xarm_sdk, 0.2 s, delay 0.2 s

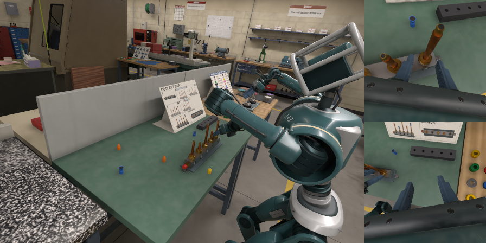R 400 -405 264, 58 21 -79, 35 -94 1, 50. L 433 -130 85, 63 -31 -71, -45 -89 -1, 46. Base. Camera 116 833 586, 46 -78 -42, -83 -54 10
right.set_servo_cartesian([400.4, -404.7, 264.3, 179.2, -38.1, 21.0])
right.set_gripper_position(387)
left.set_servo_cartesian([433.0, -129.7, 84.5, -179.0, -44.8, -27.6])
left.set_gripper_position(356)
base.move(0.0, 0.0, 0.0)

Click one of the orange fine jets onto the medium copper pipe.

right.set_servo_cartesian([400.2, -404.4, 264.3, 179.1, -38.1, 21.1])
left.set_servo_cartesian([425.5, -114.5, 175.1, -179.4, -43.9, -27.9])
base.move(0.0, 0.1, 0.0)
